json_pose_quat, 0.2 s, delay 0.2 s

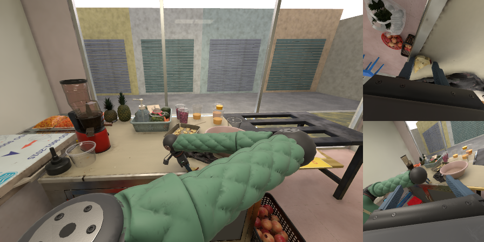R 702 -77 1217, -9 99 -7, 97 7 -21, 110. L 567 589 817, 43 -19 -88, 40 91 0, 46. Camera 120 72 1393, 56 73 -38, 79 -61 -1
{"right": {"position": [0.702, -0.077, 1.217], "rotation": [0.549, -0.549, -0.482, -0.405], "gripper": 0.110}, "left": {"position": [0.567, 0.589, 0.817], "rotation": [0.236, 0.200, 0.950, -0.049], "gripper": 0.046}}

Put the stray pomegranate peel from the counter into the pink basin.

{"right": {"rotation": [0.549, -0.549, -0.483, -0.405]}, "left": {"rotation": [0.237, 0.200, 0.950, -0.049], "gripper": 0.041}}
